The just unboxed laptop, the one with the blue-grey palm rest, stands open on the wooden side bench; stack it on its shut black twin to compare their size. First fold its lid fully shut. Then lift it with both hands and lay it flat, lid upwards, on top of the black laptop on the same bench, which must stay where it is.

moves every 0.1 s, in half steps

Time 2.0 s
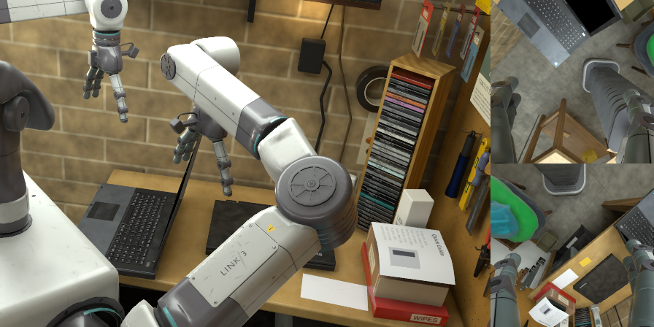C529 R499644493500600500433500575126t500425646i512574647m488574647e539601406 L437640552500600500567500425126t500575645i512426647m488426647e352596515

R501498496 L501496496
R501500506502506504500 L506492502503498499500
R504502522503514509500 L517488511508492498500
R506504538505522513500 L528482519514488497500
R507506546506526516500 L534480525517486497500
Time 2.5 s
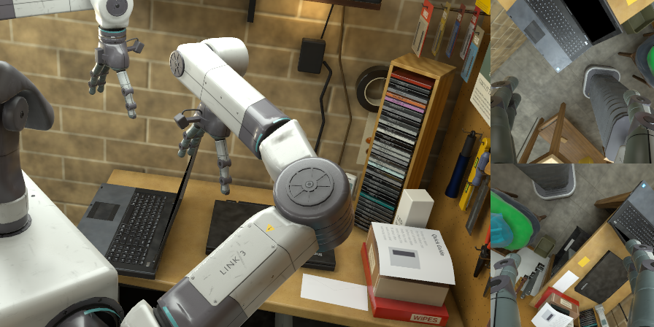C529 R499645499493600503443493582126t500425646i512574647m488574647e539603408 L442638556501600507571504430126t500575645i512426647m488426647e355593515

R509508552507530519500 L537476527518486495500
R509508552508530520500 L535476526518484495500
R507506551508530520500e495516518 L534476528518484495500
R508506549508530517500 L535476526518484495500e530490509
R507506551508530517500 L535476526519484496500e531500519
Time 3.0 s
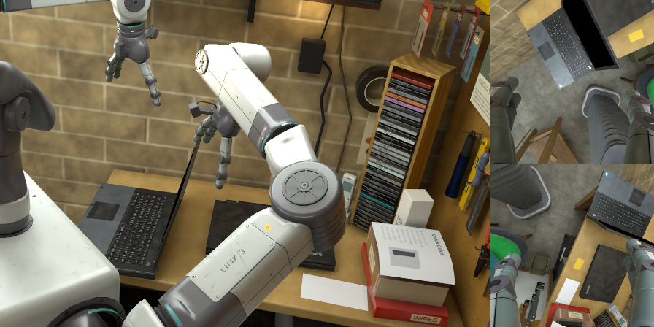C529 R501647513479597512468481593126t500425646i512574647m488574647e538607414 L451633564503598521580511441126t500575645i512426647m488426647e364587514

R506508552508530520500 L536476529519484496500e532500517
R507508551508530520500 L537478527518486495500e534498514
R510506550509530518500 L538476526518486495500e536498515
R508508549509528518500 L535476526518484495500e536500515
R506508548508530517500 L535478526518484495500e539500514
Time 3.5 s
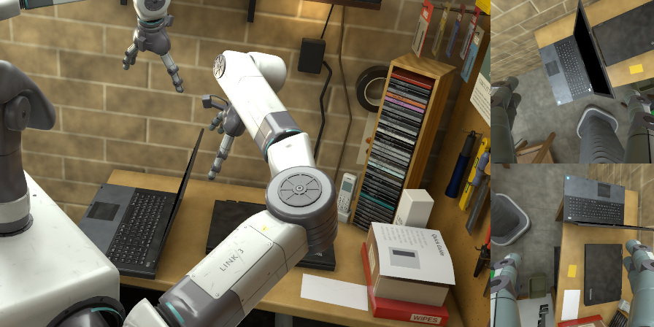C529 R504650530466590528503471596126t500425646i512574647m488574647e537613418 L462627575502592539589516458126t500575645i512426647m488426647e373586518

R505508549507530519500 L535478526519486496500e542500514
R505506549508530520500 L535476526519486496500e543500512
R507506551509530518500 L537476527518484495500e545502511
R507506551508530517500 L537478527518484495500e547504513
R506508552508530520500 L537478527519484496500e547504513
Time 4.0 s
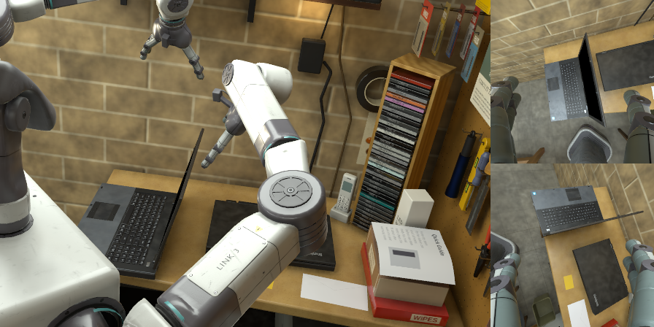C529 R505652546461581544535469588126t500425646i512574647m488574647e534617423 L473621584498584554595518475126t500575645i512426647m488426647e384586521

R507508551508530520500 L537476527519484496500e550504512
R506508548508530517500 L535476526518486495500e551506510
R505506549508530517500 L535478526519486496500e552508509
R502506543508526517500 L532480524517486497500e550512508
R503504536507522514500 L525482520514488497500e544512510
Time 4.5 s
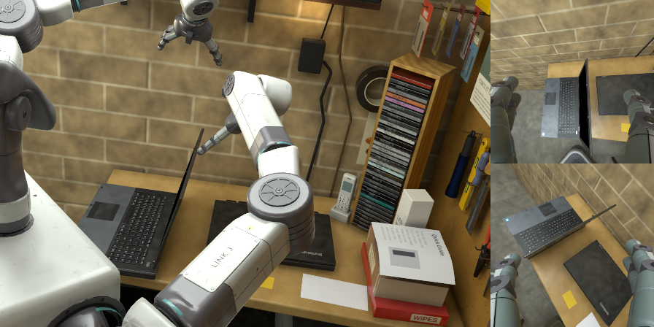C529 R507655560462571559562472574126t500425646i512574647m488574647e531622429 L482616592493575565598518491126t500575645i512426647m488426647e398588523

R503502521504514508500 L515488510508492498500e529512507
L506492502
R499498494502502501500 L501496496503500499500
hold
hold
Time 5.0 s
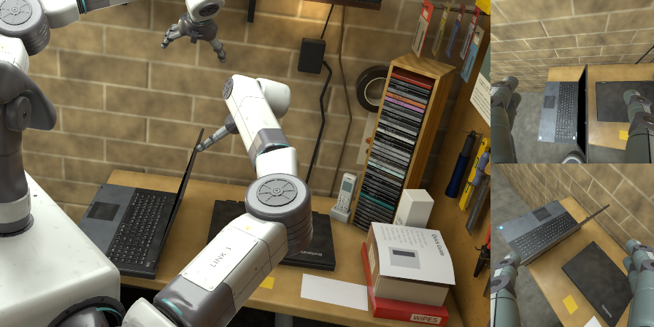C529 R507655563463569562566473570126t500425646i512574647m488574647e530623429 L483615593491573568598517494126t500575645i512426647m488426647e401589524

R501496496
hold
L499496494
L500494493
hold
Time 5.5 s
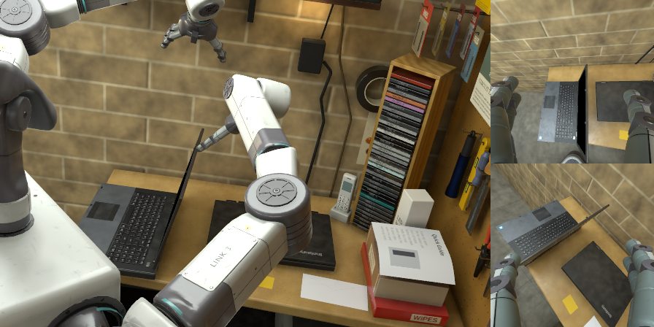C529 R507655563463569562566473570126t500425646i512574647m488574647e530623430 L483615593491573568598517494126t500575645i512426647m488426647e401589523

hold
hold
hold
R499500494 L501500496
R499508494e503528507 L501506496e504514505
R501516496e504548508 L498514496e504522505
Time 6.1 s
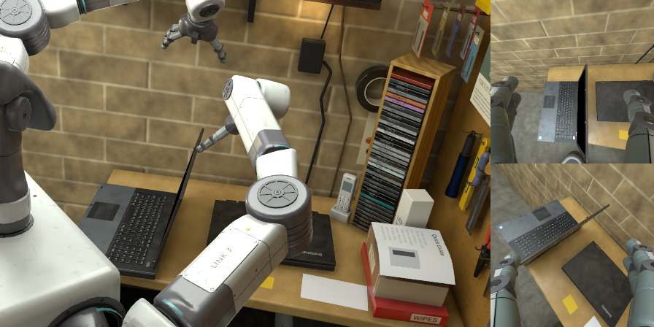C529 R507656563463569562566472570126t500425646i512574647m488574647e531625429 L484615593492573568598517494126t500575645i512426647m488426647e401590524

R501524496e503556509 L499522497e506528502
R501526496e503558509 L499526497e507532500
R501532496e503562509 L501532496e506538502
R498538496e505566511 L501538496e505540503
R498544496e506570509 L501544496e505540503
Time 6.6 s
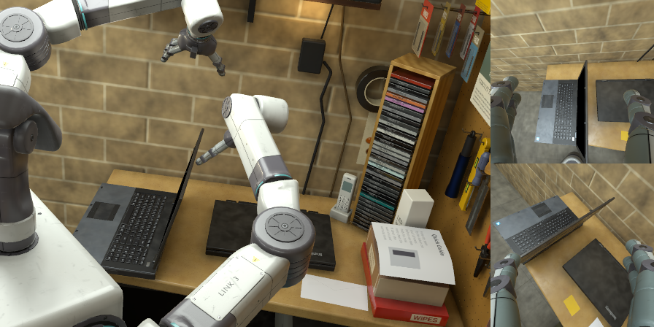C529 R507666563463569562566473570126t500425646i512574647m488574647e533641431 L484625593491573568598518494126t500575645i512426647m488426647e401598524

R501546496e506566509 L498544496e503540502
R501542496500500500500e506562509 L498542496e506540502
R501540496e505560511 L501540496e508540503
R499538497e506558509 L501536496e508538503
R499538494e506556509 L501536496e508538503
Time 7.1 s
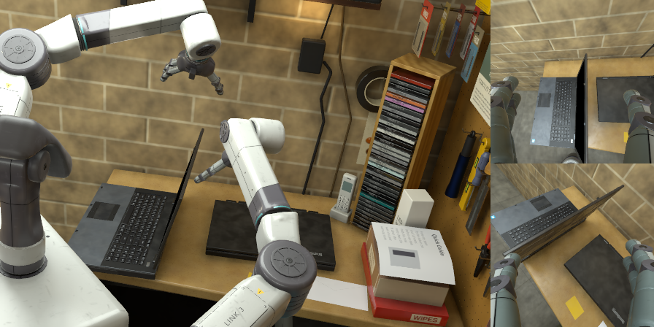C529 R508679563463569562566473570126t500425646i512574647m488574647e537658432 L484638593491573568598517494126t500575645i512426647m488426647e400609524

R499538494e506556509 L501538496499500502500e508538503
R501536496e506554509 L501536496e508536503
R499534497e505552511 L499534497e506536502
R499534497e508552510 L499534497e506536502
R498538496e508554510 L501538496e505538503
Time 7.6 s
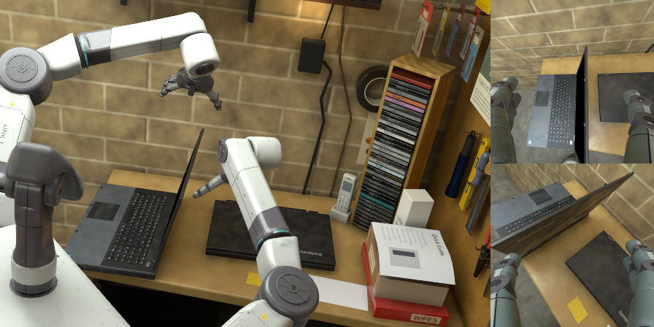C529 R508689563463569562566473570126t500425646i512574647m488574647e540673433 L484648594491573567598518494126t500575645i512426647m488426647e401618525

R501538496e508554510 L501536496e505538503
R501538496e509554511 L499536497e507538504
R501536496e509554511 L499536497e507538504
R498534496499500502500e509554511 L499536497e507538504
R499540497e509558511 L501540496e507540504
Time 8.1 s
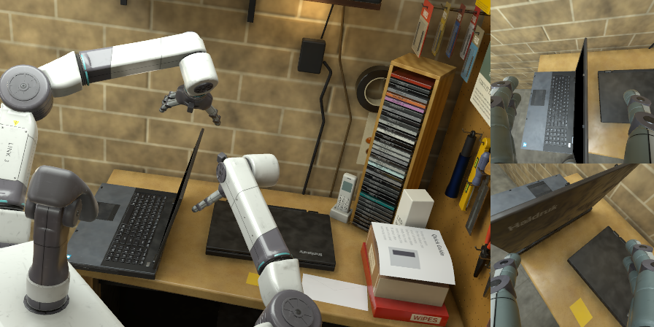C529 R508701563462569561566473570126t500425646i512574647m488574647e544687435 L484661594491573567598518494126t500575645i512426647m488426647e400628525

R499540497e511558512 L501538496e506540506
R499536497e512556511 L499536497e506540506
R501538496e512558511 L499538497e507542507
R501540496e511560512 L501540496e507542507
R501538496e511558512 L501536496e507542507
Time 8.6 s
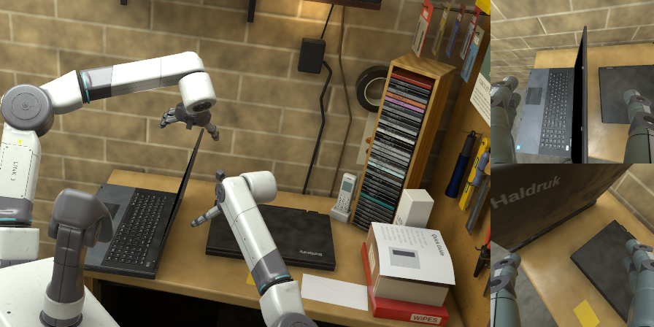C529 R508712563462569561566474570126t500425646i512574647m488574647e548703437 L485671594491573567598518494126t500575645i512426647m488426647e400639526

R499532497e511554512 L499532497e507540507
R499536497e510558514 L498538496e507542507
R498536496e512558515 L501536496e508542506
R499540497e512562515 L501538496e508544506
R501540496e512564515 L501538496e507546507
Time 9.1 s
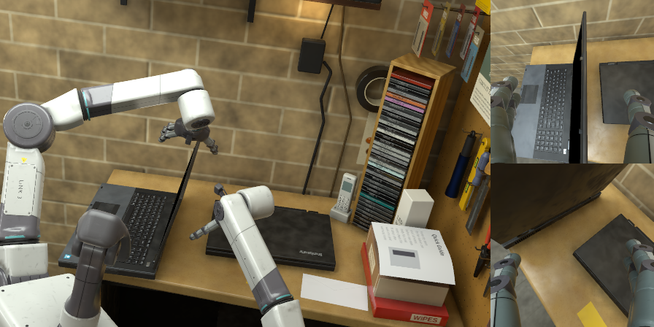C529 R508724563462569561566474570126t500425646i512574647m488574647e552719440 L485683594491573567598518494126t500575645i512426647m488426647e400650527

R501540496e513564516 L499538497e509546508
R499536497e512562518 L498538496e507546507
R498536496e512562518 L498536496e507546507
R498536496e511562519 L498534496e509548508
R498536496e511564519 L499536494e507548507
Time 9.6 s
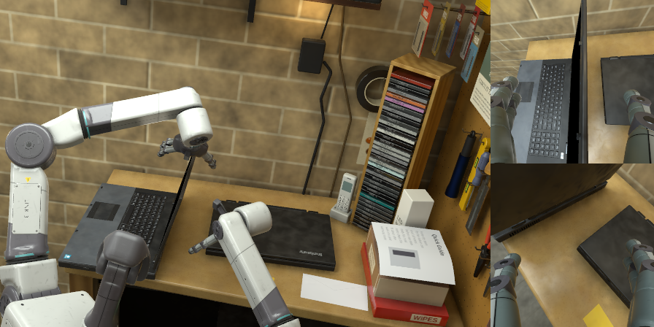C529 R508735563462569561566474570126t500425646i512574647m488574647e556736444 L485694594491573567598518494126t500575645i512426647m488426647e399663528

R498538496e510568521 L499538494e508548506
R498534496e509568523 L498534496e508548506
R501528496501500498500e509564523 L498528496e508548506
R498522496e508558524 L497522493e509548504
R496514495e503548521 L497514493500500500500e509538501
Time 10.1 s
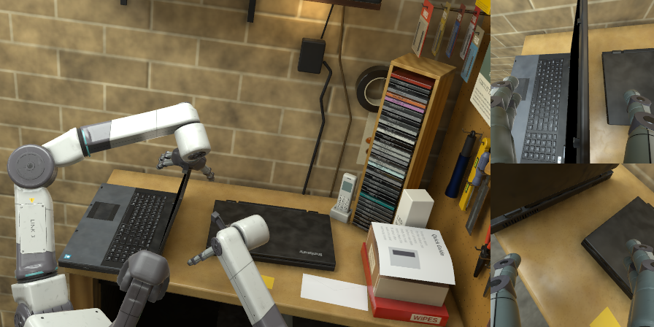C529 R508745563463569562566473570126t500425646i512574647m488574647e559754450 L484704593491573567598518493126t500575645i512426647m488426647e399676529

R496506495e497534515 L496506495e508520498
R497498493e494520508 L496498492501500498500e507504497
R497498493501500498500e495512504 L497498493e508498498
L501498496e512498503
hold
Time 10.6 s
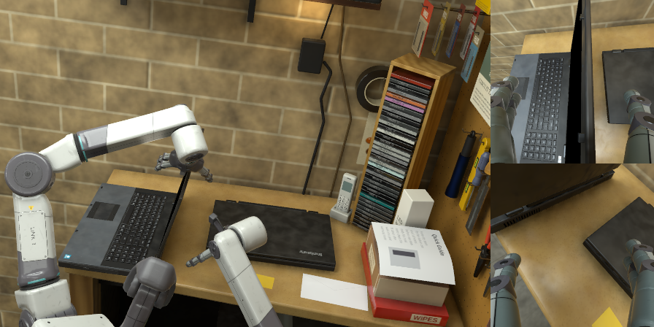C529 R507745562463569562566472570126t500425646i512574647m488574647e559758452 L483704592492573568598517493126t500575645i512426647m488426647e398678527

hold
L500502500
L490498500
L472492505e486516517
L451490512
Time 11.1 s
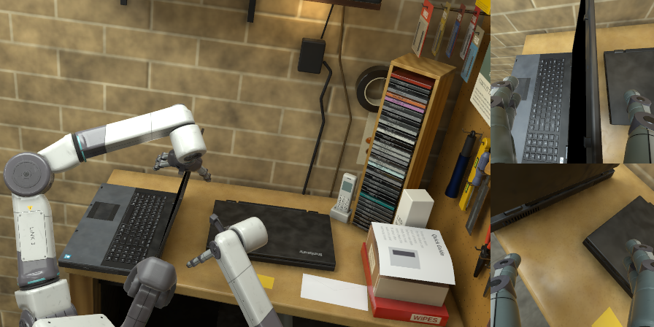C529 R507746562463569562566472570126t500425646i512574647m488574647e559759452 L481704594492573568598517493126t500575645i512426647m488426647e396680528

R498500499 L432488519
L420482518
L407482517
R497500501 L397488517
R494502506 L395494513t500497501
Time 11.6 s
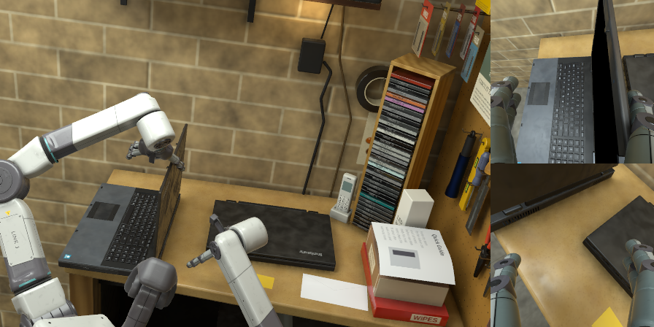C529 R508746562463569562566472570126t500425646i512574647m488574647e559759452 L462701598492573568598517493126t500577644i512426647m488426647e379688528

R490504510 L396502507497498501500t500497502
R487504515 L400512502495494497500t500496502
R486504517 L405520498490488493500
R483506518 L412528494483480489500e458538494
R484506516502500501500 L420536489481476485500t500496502e466514472
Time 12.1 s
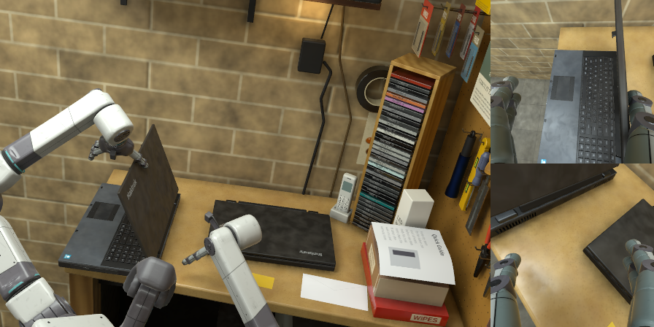C529 R504748567463570562566472570126t500425646i512574647m488574647e555758455 L433705600492579561599511500126t500578645i512426647m488426647e362702528

R486506517 L424542487480474484500t500494502e467508463
R486508517 L427546487480472484500e471506461
R485510519 L430552489480472484500t500493503e472514469
R484508516 L439556487480476484500e477510470
R486508517 L443562488480476484500e478514475
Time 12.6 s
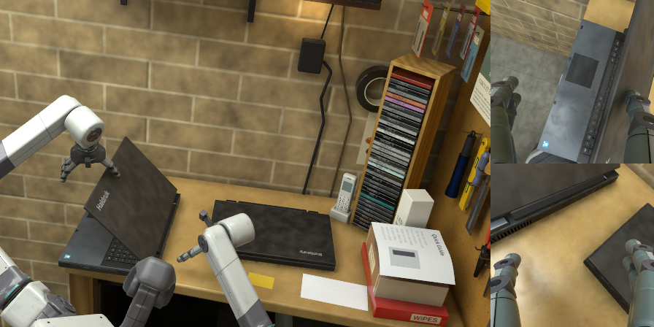C529 R500750573463569562566473570126t500425646i512574647m488574647e551758458 L416718597492589545598498521126t500575646i512426647m488426647e352707517

R486508517 L449564487480474484500
R484510516 L456568487478474483500
R486510517 L461574486477474484500
R486510517 L468576486478474485500t500498500
R485510514 L476572486481476485500
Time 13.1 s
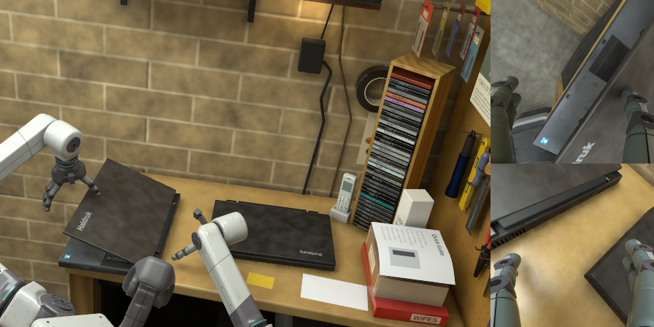C529 R496754579463569562566473570126t500425646i512574647m488574647e546757461 L402740594500597523587489547126t500572647i512426647m488426647e345715512

R487510513 L483566486483480486500t500500499
R488510514 L488560489486484488500
R489508512e490488508 L493552493491490492500t500501500
R493506507e497484505 L495542497495494497500t500501500
R495502504e498486503 L497530498t500501500
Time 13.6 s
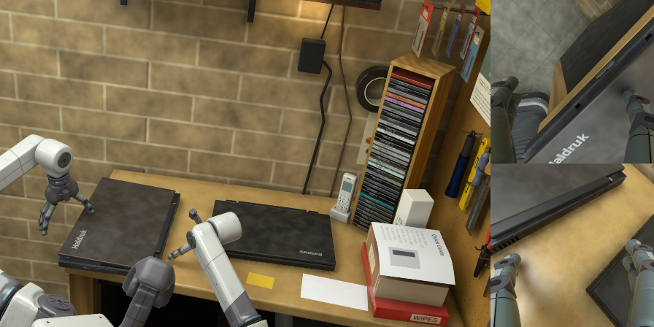C529 R493757583463569562566472570126t500425646i512574647m488574647e544755462 L400756592507599513579487560126t500574646i512426647m488426647e342720509

R497500501e496488502 L498520496t500501500
L498512496
L499510497
L501512498
hold
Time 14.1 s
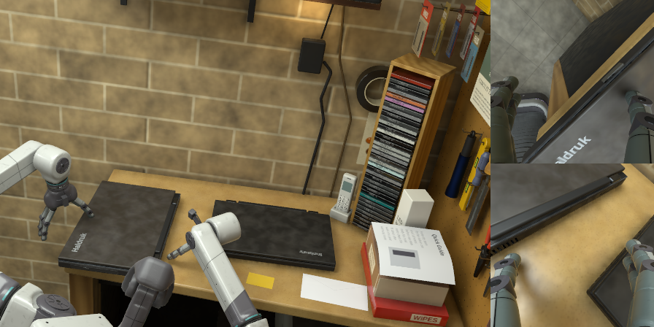C529 R492757583463569562566472570126t500425646i512574647m488574647e544754462 L399760592508599514579485560126t500577645i512426647m488426647e341720507

R500498500
L503508499t500497502
Lt500496502
hold
hold
Lt500496501
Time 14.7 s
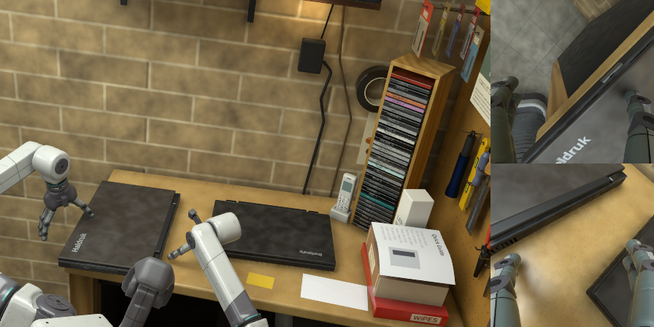C529 R492758583463569562566472570126t500425646i512574647m488574647e543754462 L399760592509598515578484560126t500576645i512426647m488426647e341721507

R499494497
Lt500496502
hold
R501496496 L501508498t500495502
Lt500495502
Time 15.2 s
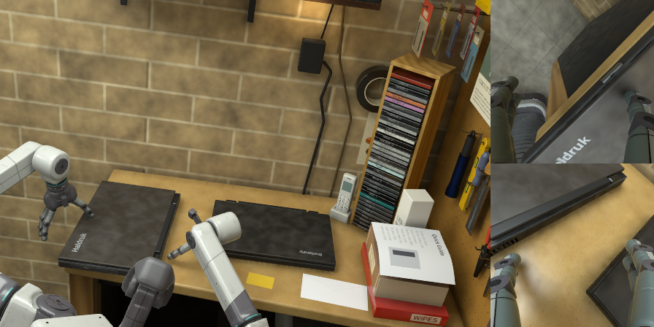C529 R492757583463569562566472570126t500425646i512574647m488574647e544754462 L399760592509598515578484560126t500576645i512426647m488426647e341721507

L500506500
R498498499 L498492503492498504500t500495502
R497498498 L493478507490494500500
R495498497 L489470517486488495500
R493496496 L485466522482482490500t500499500
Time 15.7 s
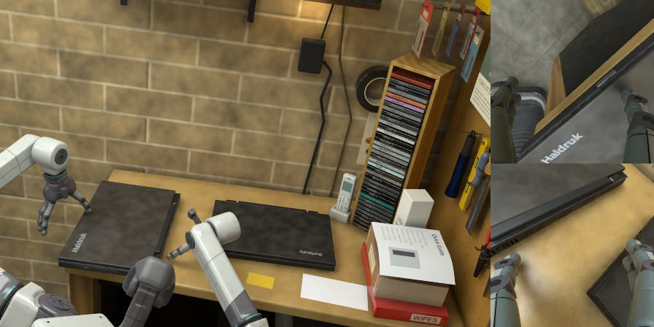C529 R492757583463569562566472570126t500425646i512574647m488574647e544754462 L398756595511599508574487566126t500572647i512426647m488426647e343720510

R495498497 L483472529483478486500t500503499
R495500497 L481482535481476485500
R495500497 L483490539481478485500t500503499
R495500497 L485494543483478486500
R495500497 L487500544484478484500
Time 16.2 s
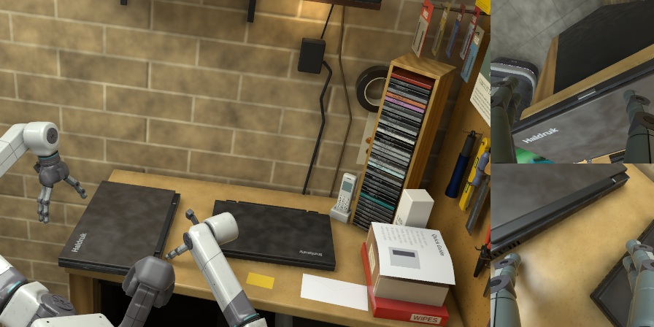C529 R490758583463569562566472570126t500425646i512574647m488574647e543754463 L393753606525597494556490582126t500575646i512426647m488426647e348721522

R495498497 L491504542484478484500
R495498497 L495510540483478486500
R496498495 L500516536483478486500
R496500495 L505520532482476483500
L509522526484478484500
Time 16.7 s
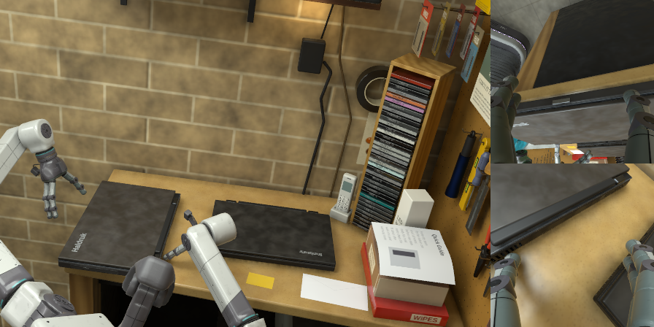C529 R489759583463569562566472570126t500425646i512574647m488574647e543755463 L394757617542590485536499593126t500575646i512426647m488426647e353726533

R497498498 L516528516486482488500
L522530507492488494500
R498496496 L518518502497494498500
hold
R501496496 L501498496
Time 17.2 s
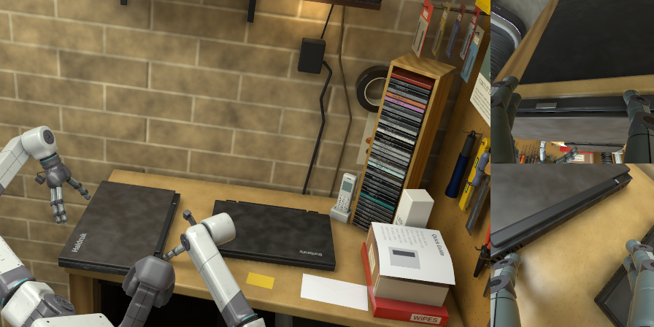C529 R489759583463569562566472570126t500425646i512574647m488574647e543755463 L397763619547587483529503596126t500575646i512426647m488426647e355730537

hold
hold
hold
R493500496 L506502494
R486502493 L514506493501502498500
R478502483497502501500 L518502495501506498500
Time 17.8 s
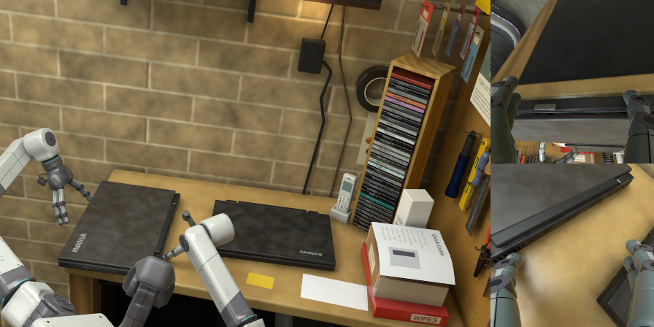C529 R488759582463569562566473570126t500428647i512574647m488574647e543755463 L400764619547587483530502595126t500575646i512426647m488426647e354730536

R470502473496504502500 L516498498498510499500
R460502459493504503500t500494498 L517498500498516499500e524528536
R450504449492504504500t500488496 L526500501499522497500e527538538
R439504440491506506500t500477493 L534500499501530496500
R436502437491506506500t500467490e501506498 L542500495499536494500t500503499
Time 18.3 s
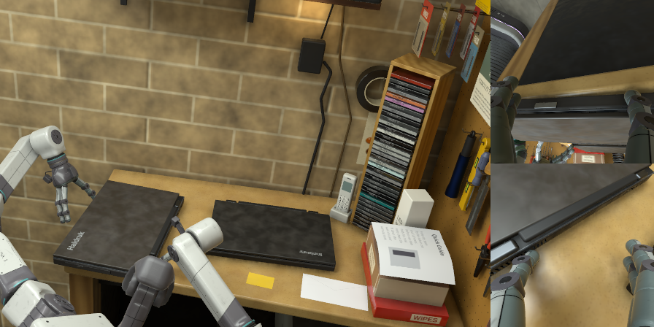C529 R481760571465573559569478569112t500444651i512574647m488574647e546758461 L402764621545587477541503591126t500578644i512426647m488426647e358734542

R445504446491506506500t500464487 L540498491498536496500e544540549
R456504458492504504500t500467486 L526498486501528496500e531528536
R460502466495502504500t500471486 L514498483501524496500t500496502e521522522
R461500469495504504500t500478487 L513498485501522496500t500494502e521508519
R461498464494506506500 L517498482501524496500t500493503e518490512
